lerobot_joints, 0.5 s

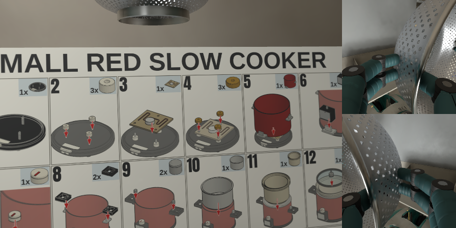R joints 99 66 -65 87 128 -76 134, 507 -111 365, 0 62 -78, 0 -78 -62, 0, tips 0 -12 144, 12 5 145, -12 5 145. L joints 90 63 -49 86 -59 83 -43, 508 120 369, 0 -63 -78, 0 -78 63, 0, tips 0 10 145, 12 -7 145, -12 -6 145. Torso joints 473. Base. Head -4 29. Camera 198 -7 271, 87 -6 -48, -7 -100 0
{"right_j1.pos": 99.1, "right_j2.pos": 66.4, "right_j3.pos": -64.6, "right_j4.pos": 86.8, "right_j5.pos": 128.3, "right_j6.pos": -75.6, "right_j7.pos": 133.7, "right_grip.pos": 0, "right_thumb_x.pos": 0.0, "right_thumb_y.pos": -11.6, "right_thumb_z.pos": 144.1, "right_index_x.pos": 11.5, "right_index_y.pos": 4.9, "right_index_z.pos": 145.3, "right_middle_x.pos": -11.5, "right_middle_y.pos": 4.5, "right_middle_z.pos": 144.9, "left_j1.pos": 90.1, "left_j2.pos": 63.5, "left_j3.pos": -49.3, "left_j4.pos": 86.1, "left_j5.pos": -59.3, "left_j6.pos": 82.6, "left_j7.pos": -42.8, "left_grip.pos": 0, "left_thumb_x.pos": 0.0, "left_thumb_y.pos": 9.8, "left_thumb_z.pos": 144.6, "left_index_x.pos": 11.5, "left_index_y.pos": -6.7, "left_index_z.pos": 145.3, "left_middle_x.pos": -11.5, "left_middle_y.pos": -6.4, "left_middle_z.pos": 144.9, "t1.pos": 472.9, "forward.pos": 0.0, "left.pos": 0.0, "turn_left.pos": 0.0, "pan.pos": -3.9, "tilt.pos": 28.9}

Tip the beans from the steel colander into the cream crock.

{"right_j1.pos": 98.2, "right_j2.pos": 53.2, "right_j3.pos": -65.8, "right_j4.pos": 67.3, "right_j5.pos": 125.3, "right_j6.pos": -77.2, "right_j7.pos": 125.2, "right_grip.pos": 0, "right_thumb_x.pos": 0.0, "right_thumb_y.pos": 14.7, "right_thumb_z.pos": 129.0, "right_index_x.pos": 11.5, "right_index_y.pos": -13.4, "right_index_z.pos": 135.8, "right_middle_x.pos": -11.5, "right_middle_y.pos": -15.0, "right_middle_z.pos": 134.1, "left_j1.pos": 90.3, "left_j2.pos": 55.9, "left_j3.pos": -51.0, "left_j4.pos": 64.6, "left_j5.pos": -61.5, "left_j6.pos": 87.5, "left_j7.pos": -57.6, "left_grip.pos": 0, "left_thumb_x.pos": 0.0, "left_thumb_y.pos": -17.9, "left_thumb_z.pos": 126.8, "left_index_x.pos": 11.5, "left_index_y.pos": 12.3, "left_index_z.pos": 136.0, "left_middle_x.pos": -11.5, "left_middle_y.pos": 11.2, "left_middle_z.pos": 136.0, "t1.pos": 472.9, "forward.pos": 0.0, "left.pos": 0.1, "turn_left.pos": 0.0, "pan.pos": -3.9, "tilt.pos": 28.9}
